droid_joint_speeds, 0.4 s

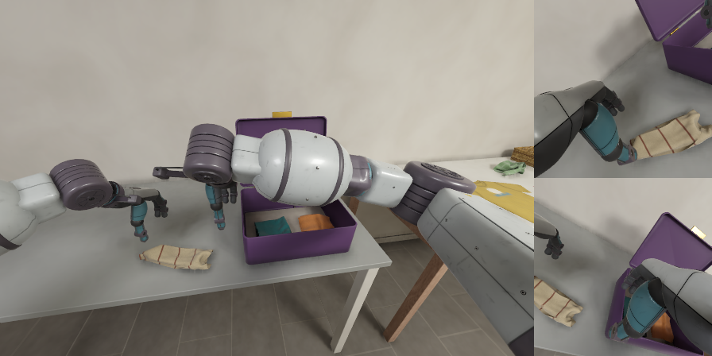R joints 111 26 -76 117 49 -105 89, 681 48 1027, 2 1 -100, 99 -15 2, 85, tips 21 5 154, 30 111 154, 6 110 154. L joints 108 65 -81 113 59 -62 44, 745 286 944, 1 0 -100, -99 17 -1, 85, tips 21 -5 153, 30 -110 155, 5 -110 155. Torso joints 404. Base. Head -8 30. Camera 236 -12 1380, 86 -12 -50, -14 -99 0

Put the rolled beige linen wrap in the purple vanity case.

[-0.06, -0.23, -0.10, -0.22, -0.10, 0.02, 0.10, 0.29, 0.000, 0.000, 0.000, 0.000, 0.000, 0.000, 0.000, 0.000, 0.000, -0.07, 0.15, -0.09, -0.08, 0.05, 0.26, -0.22, 0.29, 0.000, 0.000, 0.000, 0.000, 0.000, 0.000, 0.000, 0.000, 0.000, 0.001, 0.000, 0.000, 0.000, 0.00, 0.00]
